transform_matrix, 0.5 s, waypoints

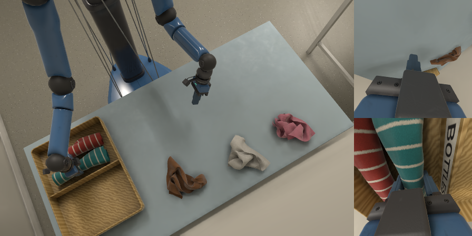R 517 -486 35, -5 0 -100, 100 0 -5, 52. L 524 161 88, 30 -43 -85, 91 -13 39, 0. Base. Camera 932 -107 1318, -29 12 -95, 49 87 -4
right matrix: 0.003 0.999 -0.053 0.517 1.000 -0.003 -0.001 -0.486 -0.001 -0.053 -0.999 0.035; gripper: 0.052
left matrix: 0.277 0.912 0.302 0.524 0.894 -0.128 -0.430 0.161 -0.354 0.389 -0.851 0.088; gripper: 0.000
base: 0.000 0.000 0.000

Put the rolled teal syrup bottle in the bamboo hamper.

right matrix: 0.003 0.997 -0.071 0.513 1.000 -0.003 0.000 -0.486 0.000 -0.071 -0.997 0.031; gripper: 0.042
left matrix: 0.277 0.912 0.303 0.524 0.893 -0.128 -0.430 0.161 -0.354 0.390 -0.850 0.089
